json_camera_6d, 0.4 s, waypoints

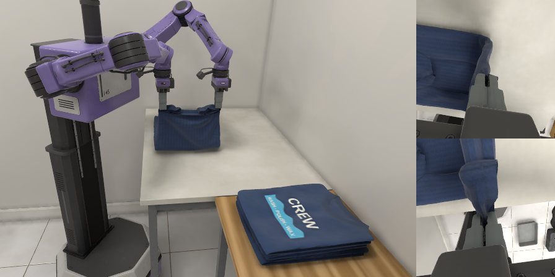R -186 -134 1209, -5 90 43, 22 43 -87, 7. L 43 -144 1258, -5 90 43, 22 43 -88, 4. Base. Camera 638, 6 -90 -44
{"right": {"position": [-0.186, -0.134, 1.209], "rotation": [0.975, -0.050, 0.218, 0.218, 0.434, -0.874], "gripper": 0.007}, "left": {"position": [0.043, -0.144, 1.258], "rotation": [0.975, -0.046, 0.218, 0.216, 0.427, -0.878], "gripper": 0.004}, "base": [0.000, 0.000, 0.000]}

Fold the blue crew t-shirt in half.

{"right": {"position": [-0.187, -0.143, 1.212], "rotation": [0.975, -0.049, 0.218, 0.217, 0.436, -0.873], "gripper": 0.006}, "left": {"position": [0.042, -0.153, 1.262], "rotation": [0.975, -0.045, 0.218, 0.216, 0.433, -0.875], "gripper": 0.000}, "base": [0.000, 0.000, 0.000]}
